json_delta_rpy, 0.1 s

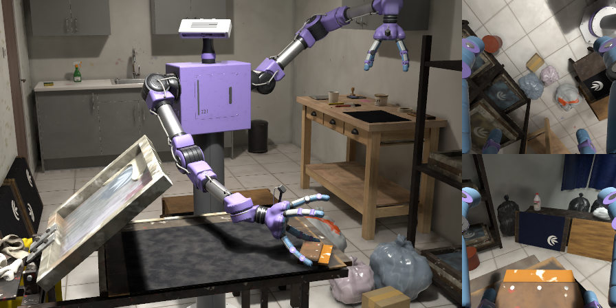R 875 17 105, 66 74 -15, 46 -55 -70, 195, tips 0 -114 176, 114 0 176, 2 126 171, -122 -2 173. L 432 663 578, 0 0 -100, 0 -100 0, 195, tips 0 110 179, 110 0 179, 0 -110 179, -110 0 179. Camera 2273 -980 795, -87 42 -25, 44 90 -1

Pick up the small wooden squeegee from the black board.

{"right": {"position": {"x": -11.3, "y": -9.9, "z": 0.1}, "rotation": {"roll": 0.4, "pitch": -0.4, "yaw": 0.7}, "middle": {"middle_x": -0.5, "middle_y": -2.6, "middle_z": 0.9}, "ring": {"ring_x": 1.5, "ring_y": -0.1, "ring_z": 0.7}}, "left": {"position": {"x": 0.5, "y": -0.2, "z": 0.0}}}
